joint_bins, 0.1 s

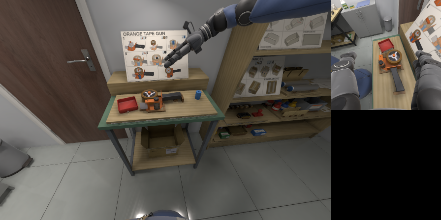R joints 139 40 -131 109 -4 46 -156, 708 7 271, -12 80 -59, 98 -1 -21, 152, tips 0 -92 177, 15 90 178, -15 90 178. Torso joints 447. Base. Camera 148 1 450, 75 3 -66, 4 -100 0

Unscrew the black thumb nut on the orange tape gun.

127 128 128 127 128 128 128 255 128 128 128 128 128 128 128 128 128 128 113 127 121
